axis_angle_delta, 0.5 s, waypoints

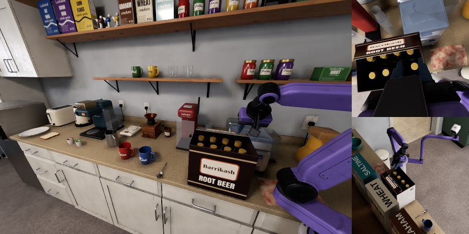R 328 17 331, 40 -40 -82, -71 -70 0, 39. Camera 63 497 566, 83 -43 -36, -46 -89 0

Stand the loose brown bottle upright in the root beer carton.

done
